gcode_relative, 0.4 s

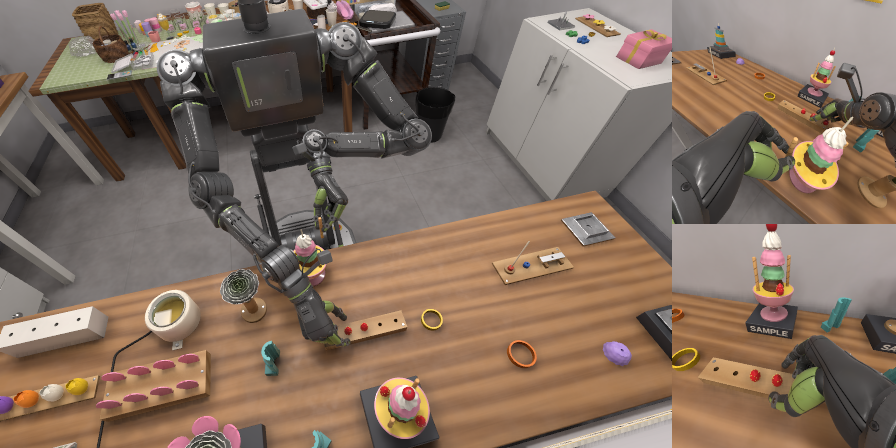R 686 36 49, 7 55 -84, 99 -13 0, 26, tips 15 18 124, 15 75 125, 7 43 74, -10 40 66, -21 39 59. L 434 48 128, 55 -51 -67, -68 -74 0, 0, tips 16 -37 124, 17 -55 126, 7 -45 63, -10 -43 56, -22 -42 51. Base. Camera 973 -14 820, -61 11 -79, 25 97 -6

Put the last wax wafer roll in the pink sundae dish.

T1 G91 G1 X0.0 Y0.0 Z0.0 A0.0 B0.0 C0.0 S26.0
T2 G91 G1 X16.1 Y-15.1 Z-4.1 A-2.0 B-2.1 C0.0 S0.0
